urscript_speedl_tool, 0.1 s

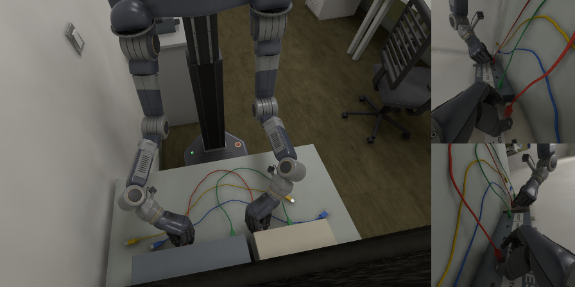R -150 752 82, 14 76 -64, 99 -6 14, 17, tips 15 24 125, 15 69 126, 6 43 73, -10 40 63, -21 39 58. L 104 751 124, 7 75 -65, 98 6 17, 17, tips 15 -24 125, 15 -69 126, 6 -43 73, -10 -41 63, -22 -39 59. Base. Camera 812, -5 84 53, 100 6 0

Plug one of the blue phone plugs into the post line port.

speedl(in_tool([-0.016, 0.004, -0.090, 0.20, -0.01, 0.23]), a=5) # right
rq_move(203) # right
set_thumb([0.000, 0.000, 0.000]) # right
set_index([0.000, 0.000, 0.000]) # right
set_middle([0.000, 0.000, 0.000]) # right
set_ring([0.000, -0.001, 0.018]) # right
set_little([0.000, 0.000, 0.000]) # right
speedl(in_tool([-0.012, 0.008, -0.098, -0.23, -0.02, -0.26]), a=5) # left
rq_move(203) # left
set_thumb([0.000, 0.000, 0.000]) # left
set_index([0.000, 0.000, 0.000]) # left
set_middle([0.000, 0.000, 0.000]) # left
set_ring([0.000, -0.001, 0.014]) # left
set_little([0.000, 0.000, 0.000]) # left
set_base([0.000, 0.000, 0.00])
